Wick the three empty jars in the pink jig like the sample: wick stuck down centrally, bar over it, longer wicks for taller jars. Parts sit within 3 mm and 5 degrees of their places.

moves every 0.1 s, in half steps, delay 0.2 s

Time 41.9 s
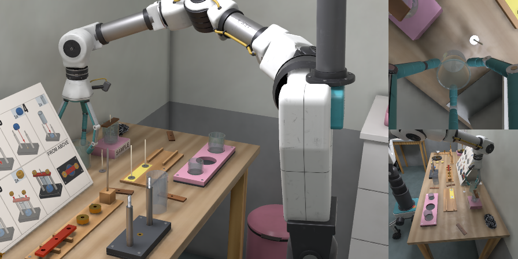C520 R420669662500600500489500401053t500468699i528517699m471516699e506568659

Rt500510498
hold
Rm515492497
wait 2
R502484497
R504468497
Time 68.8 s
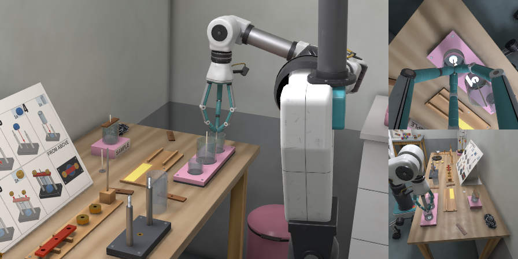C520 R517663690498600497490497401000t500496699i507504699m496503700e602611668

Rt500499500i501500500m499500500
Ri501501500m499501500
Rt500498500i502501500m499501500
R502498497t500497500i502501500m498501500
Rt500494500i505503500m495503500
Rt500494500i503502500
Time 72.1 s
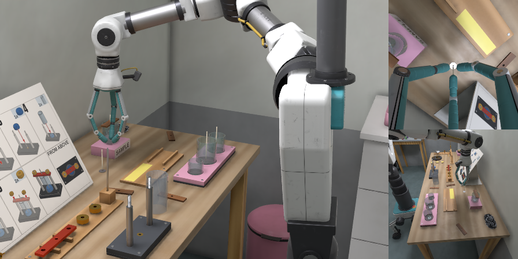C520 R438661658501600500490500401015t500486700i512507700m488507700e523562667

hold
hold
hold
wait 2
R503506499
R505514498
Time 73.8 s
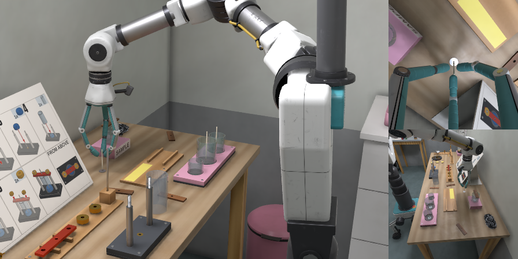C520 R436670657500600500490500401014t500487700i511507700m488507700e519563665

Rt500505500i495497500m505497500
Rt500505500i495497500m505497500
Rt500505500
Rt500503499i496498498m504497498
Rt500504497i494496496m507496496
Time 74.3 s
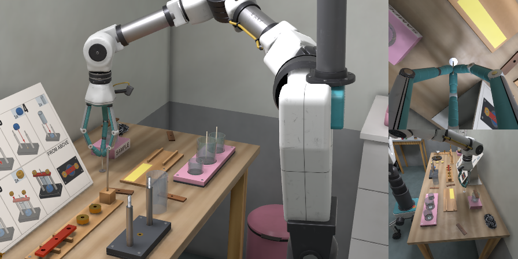C520 R436669657500600500490500401000t500493700i506503701m494503701e519563665

hold
Rt500504498m506497497
Ri495498498m505497498
hold
hold
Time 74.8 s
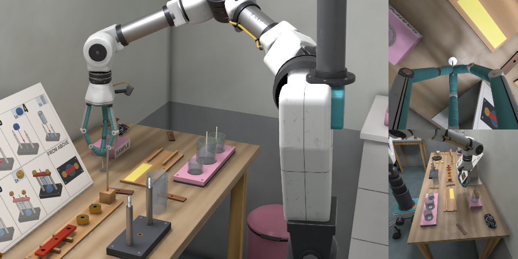C520 R436669657500600500490500401000t500493699i505502699m495503700e519563665

R504486497
R509474496
R529458493
R555448492
R586452488
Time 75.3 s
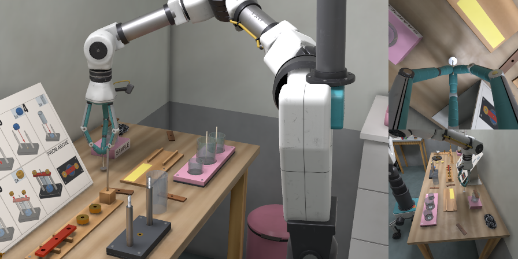C520 R437666657500600500490500401000t500493699i505503699m495503700e521561666

R609462485e604496535
R622472483e615510536
R624476482e620522535
R626478483e622536531
R626478483e626556529
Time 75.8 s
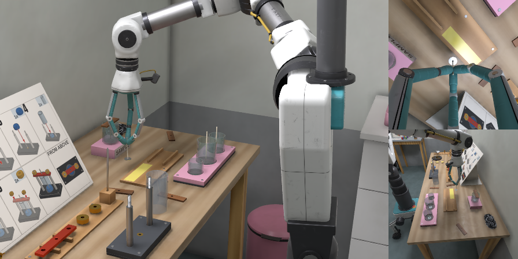C520 R459659655499600500490500401000t500494699i505503699m495503700e543560673

R627478481e630584526
R625478480e628616521
R623480481i495496498e619658513
R618484481
R600498485
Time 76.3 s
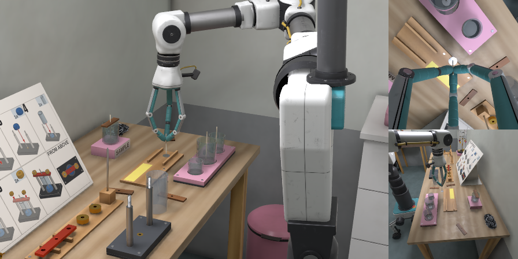C520 R486654652499600500490499401000t500494699i505503699m495503700e572579678

R578516488
R547540494
R523558496e527548485
R508556498e518512492
R502544497e514498496
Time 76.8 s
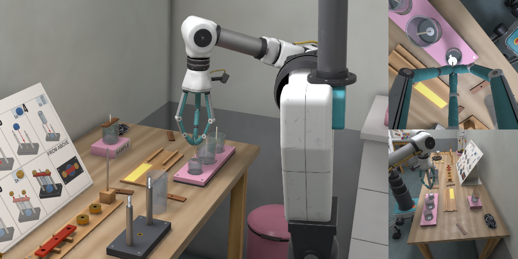C520 R501659650499600499490499401000t500493699i505502699m495503700e583609675

R502524497
R501510498
hold
hold
hold
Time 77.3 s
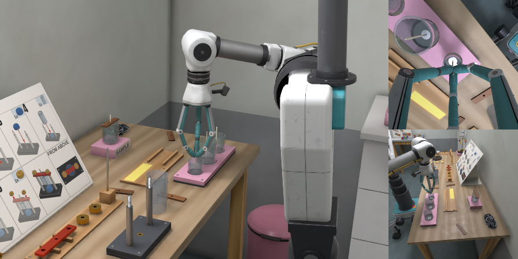C520 R501666650500600500490500401000t500493699i505502699m495503700e585609674

R501500498496500503500
R503502499494500506500
R504504500494502506500
R503504499t500503499i495498498m505496497
R501504498499500502500
R501506498
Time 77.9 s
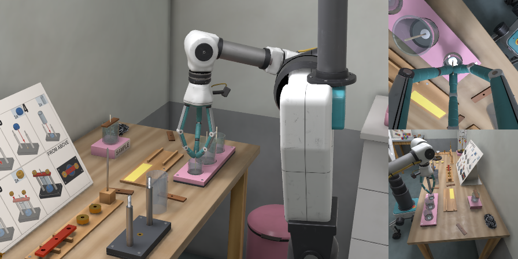C520 R501666650497600497489496401000t500493699i505502699m495503700e587614672

R502506497
R502504497500500500500
hold
R501502498
hold
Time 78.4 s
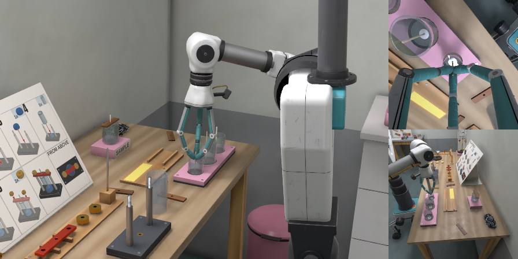C520 R501667650497600496490496401000t500493699i504503699m495503699e588614672

hold
R501498498
R501494498
R501490498
R501488498
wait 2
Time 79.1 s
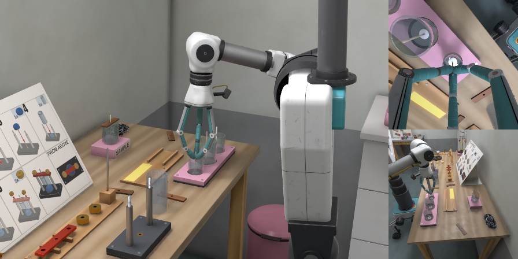C520 R501667650497600496489496401000t500493699i505503699m495503699e587614672

hold
hold
Rt500504499i496497499m506497498
hold
hold
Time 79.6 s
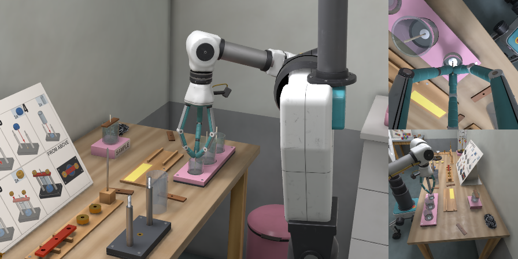C520 R501666650497600496490496401000t500493699i505503699m495503699e587614672

hold
hold
hold
R502500497
R504502497t500503499i496498499m504498499
Rt500501500i499499500m501499500
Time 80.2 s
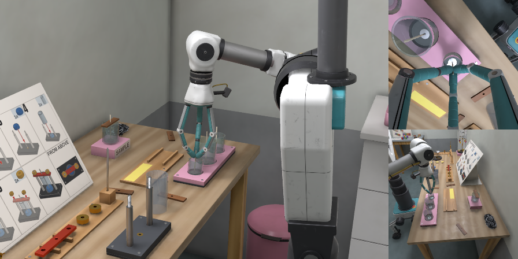C520 R501666650497600496490496401000t500493699i505503700m495503699e587614672

Rt500499500i501500500m499500500
Rt500498500i501501500m499500500
Rt500498500i502501500m499501500
Rt500497500i502501500m498501500
Rt500496500i505503500m496503500
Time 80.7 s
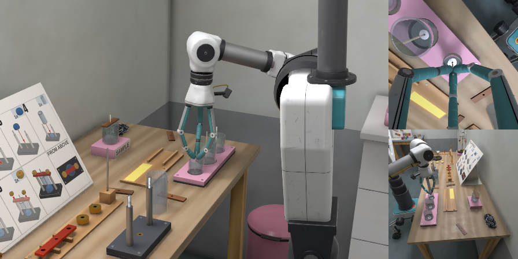C520 R501667650497600496490496401003t500491699i506503700m493504700e588615672

hold
Rt500498500m497502500
Rt500499500
hold
hold
R499498497503500499500
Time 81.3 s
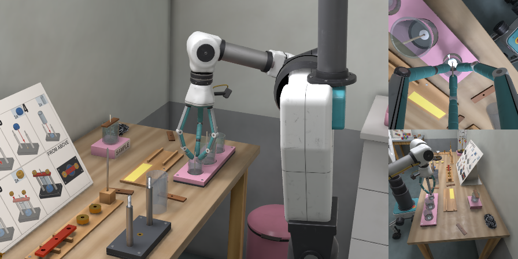C520 R501667650497600496490496401013t500487699i511506700m489507700e588615672

R497498496504500497500
R495498497506500494500
R493498496506500494500
hold
hold
hold
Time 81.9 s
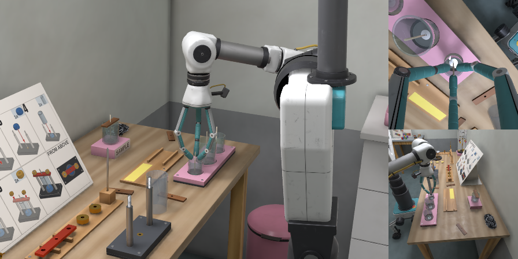C520 R501667650500600500490500401013t500487699i511506700m489507700e585609674

Rt500502500i497498500m503498500
Rt500505500i495497500m505497500
Ri495497500
Rt500505500i495497499m505497499
Rt500505500i495497499m505497499
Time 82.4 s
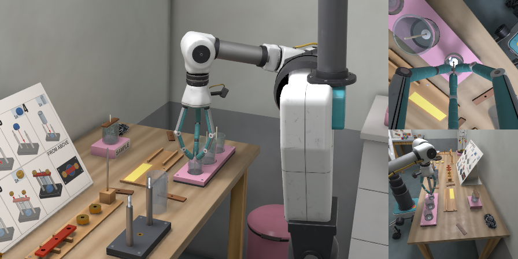C520 R501667650500600500490500401004t500491699i507504700m493504700e585608674

Rt500505500i499500500m505497500
Rt500501499i497499499m502499499
R500494496t500503498i493497497m506497497
R500492496i492496497
R500490496i494497498
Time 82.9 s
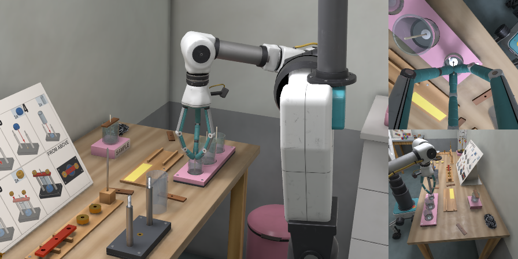C520 R501667650500600499489499401000t500494699i506503700m494503700e585608674

R501490498i494497498
R501492498
hold
hold
R502498497
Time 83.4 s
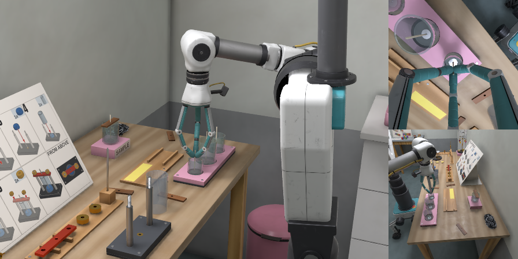C520 R501666650500600499490499401000t500494699i505503700m495503699e584608675

R504502497
R505504496
R502506497t500502499i496498498m504498498
Rt500501500i499499500m501499500
Rt500499500i501500500m499500500
Rt500499500i501501500m499501500
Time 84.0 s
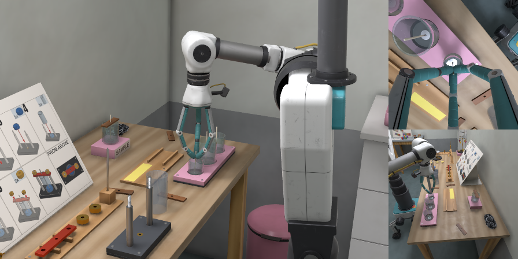C520 R501667650500600499489499401000t500494699i505503700m494503699e585609674

Rt500498500i502501500m499501500
Rt500497500i502502500m498502500
Rt500495500i505503500m495503500
hold
Rt500497500
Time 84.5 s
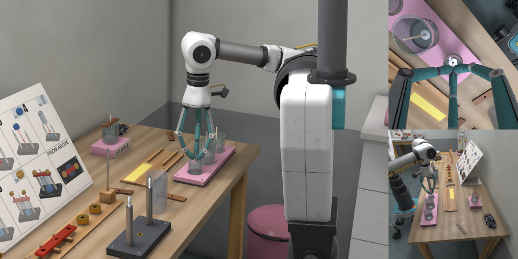C520 R501667650500600499490500401006t500491699i508504700m492505700e585609674

hold
hold
hold
R502486497
R502472497
R499454493
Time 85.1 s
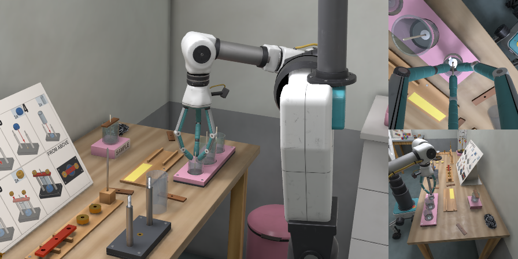C520 R501667650500600499489499401014t500487699i512506700m488507700e585609674

R494444485t500497501i502502500m498501500
R484456466500508500500t500491501i507505500m493504500
R472480443500518500500t500487500i511507500m489506500
R460512420500526500500m491505500
R452532405500530500500e414326512
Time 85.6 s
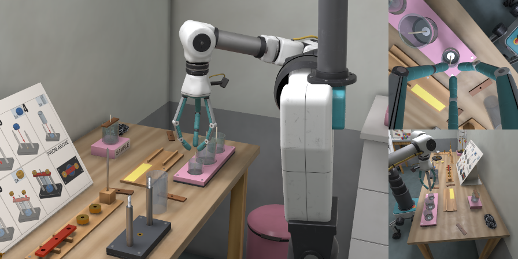C520 R499659645500600500485500401029t500478700i518511700m482510700e580599677

R450544397500532500500t500499500e383326497
R450550392499534502500e361362482
R452554400499532502500
R459554413496528503500
R473548437496518503500
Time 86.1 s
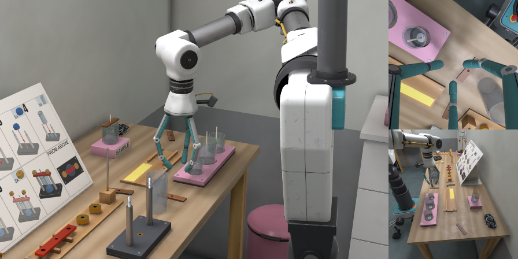C520 R489668625501600501463502407040t500473700i523513700m477513700e553563675

R485538462
hold
R499508493
hold
hold
